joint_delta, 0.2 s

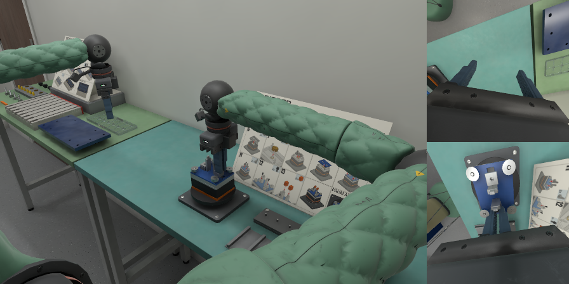R joints 85 29 -84 105 -93 94 -3, 727 5 980, 0 0 -100, 98 -19 0, 7. L joints 103 63 -98 98 96 -93 -10, 785 460 1064, 0 0 -100, 71 71 0, 88. Torso joints 643. Camera 6 -388 1487, 77 44 -46, 47 -88 -5

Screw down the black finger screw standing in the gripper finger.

R494499506502497505752493
